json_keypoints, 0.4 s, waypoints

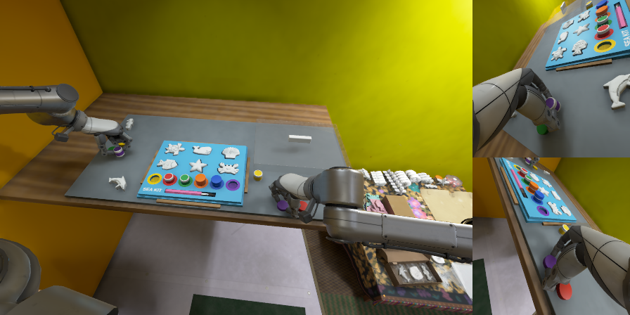R 490 -18 14, 1 2 -100, 65 76 2, 16, tips 16 27 121, 18 71 122, 7 47 73, -11 44 65. L 542 568 38, 0 0 -100, -75 67 0, 12, tips 16 -30 122, 18 -69 123, 7 -47 73, -11 -44 65. Base. Head 15 46. Camera 114 24 573, 68 18 -71, 26 -96 0
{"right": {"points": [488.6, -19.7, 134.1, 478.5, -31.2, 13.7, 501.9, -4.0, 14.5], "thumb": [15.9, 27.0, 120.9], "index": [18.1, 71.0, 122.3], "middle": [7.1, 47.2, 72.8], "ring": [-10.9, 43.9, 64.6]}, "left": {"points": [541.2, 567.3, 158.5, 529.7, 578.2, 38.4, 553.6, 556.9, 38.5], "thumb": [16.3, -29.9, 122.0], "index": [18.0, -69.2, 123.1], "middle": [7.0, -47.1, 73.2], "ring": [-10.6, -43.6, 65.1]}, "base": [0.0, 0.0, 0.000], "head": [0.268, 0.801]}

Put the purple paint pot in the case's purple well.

{"right": {"points": [487.9, -19.7, 129.9, 482.6, -25.7, 9.7, 496.2, -9.8, 10.1], "thumb": [15.8, 32.6, 121.4], "index": [18.7, 66.8, 121.4], "middle": [7.1, 47.2, 68.4], "ring": [-10.9, 44.9, 61.6]}, "left": {"points": [535.0, 480.4, 185.1, 529.9, 489.0, 65.1, 540.6, 472.1, 65.1], "thumb": [16.2, -35.3, 121.1], "index": [18.8, -63.9, 121.2], "middle": [7.1, -47.1, 69.2], "ring": [-10.6, -44.8, 61.0]}}
